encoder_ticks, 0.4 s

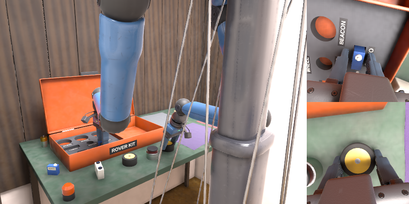R joints 4 -30 121 1 -69 -4, 333 -227 29, 38 0 -93, 0 -100 0, 62. L joints -24 20 78 0 -98 -71, 520 23 57, 0 0 -100, -100 8 0, 37. Torso joints 735. Base. Camera -341 534 492, 69 -68 -24, -70 -72 1
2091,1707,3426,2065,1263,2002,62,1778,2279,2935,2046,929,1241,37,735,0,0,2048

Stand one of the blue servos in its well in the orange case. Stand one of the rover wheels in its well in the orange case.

2091,1705,3445,2065,1246,2003,52,1777,2279,2952,2046,912,1242,40,735,0,0,2048
